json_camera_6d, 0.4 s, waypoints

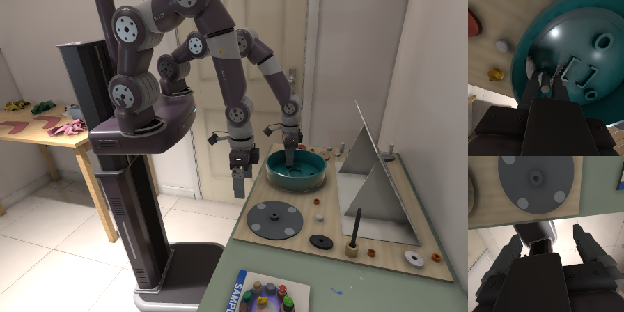R 28 81 767, 6 88 47, -25 47 -85, 94. L 219 15 1042, 6 88 47, -7 47 -88, 26. Base. Camera 1367, -6 -88 -47
{"right": {"position": [0.028, 0.081, 0.767], "rotation": [0.967, 0.064, -0.247, -0.248, 0.469, -0.848], "gripper": 0.094}, "left": {"position": [0.219, 0.015, 1.042], "rotation": [0.996, -0.023, -0.089, -0.067, 0.474, -0.878], "gripper": 0.026}, "base": [0.000, 0.000, 0.000]}

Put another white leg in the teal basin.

{"right": {"position": [0.028, 0.081, 0.767], "rotation": [0.967, 0.064, -0.247, -0.248, 0.469, -0.848], "gripper": 0.094}, "left": {"position": [0.215, -0.028, 1.020], "rotation": [0.995, -0.019, -0.096, -0.076, 0.475, -0.877], "gripper": 0.026}, "base": [0.000, 0.000, 0.000]}
